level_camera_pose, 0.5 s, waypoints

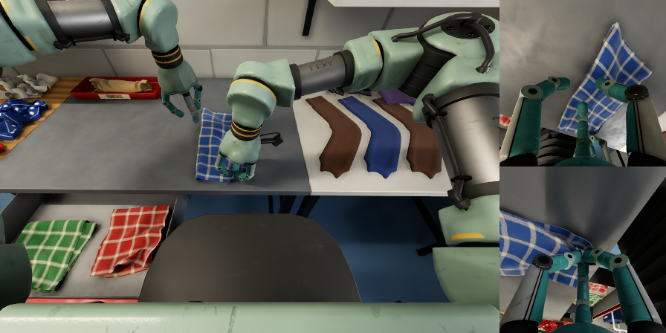R -41 401 293, -21 98 1, -21 -3 -98, 3, tips 0 -11 144, 8 3 142, -8 5 142. L -174 332 464, 3 99 13, 46 -13 88, 44, tips 0 30 147, 26 -15 147, -26 -15 147. Base. Head 0 52. Camera 1202, 0 79 62, 100 0 0
R490600323479598501479497402003t500500500i500500500m500500500 L457583366503599513546487588044t500500500i500500500m500500500 B500500500 E500500

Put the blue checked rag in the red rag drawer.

R490600323479598501479497402018t500520487i474487479m525485479 L464592327505600500543498590045 E500499
